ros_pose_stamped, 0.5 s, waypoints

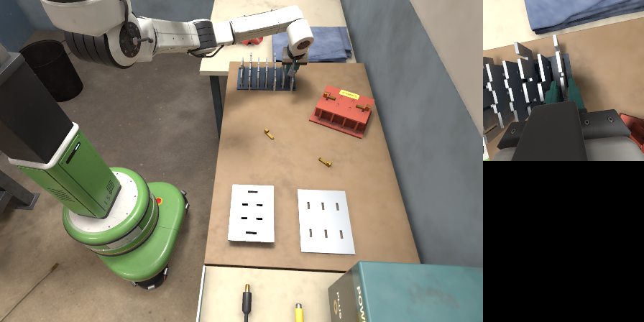R 702 526 61, -6 41 -91, 99 13 0, 20. Base. Camera 699 -463 823, -13 55 -83, 98 18 -3
pose: {position: {x: 0.7022, y: 0.5258, z: 0.0607}, orientation: {x: -0.643, y: -0.735, z: -0.139, w: 0.161}}
gripper: {position: 0.0205}
base: {forward: 0.0000, left: 0.0000, turn_left: 0.000}

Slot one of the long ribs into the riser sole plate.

pose: {position: {x: 0.7026, y: 0.5262, z: 0.0603}, orientation: {x: -0.644, y: -0.735, z: -0.140, w: 0.161}}
gripper: {position: 0.0021}
base: {forward: 0.0001, left: 0.0001, turn_left: 0.000}
